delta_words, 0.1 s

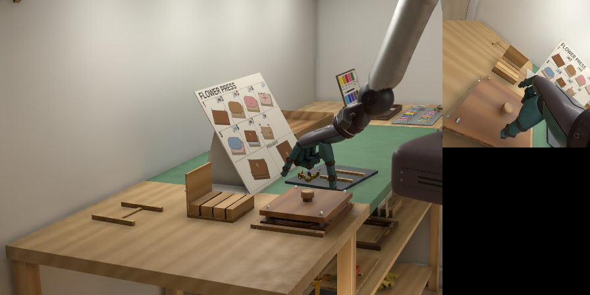R 181 413 1493, -15 99 7, -87 -17 47, 71, tips 15 -12 123, 15 106 123, 6 42 77, -10 40 66, -21 39 60. Base. Camera 505, -1 22 98, 100 4 0

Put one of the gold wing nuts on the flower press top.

R up 1 close 2t500504501i500496501m500501497r500500500l500500500
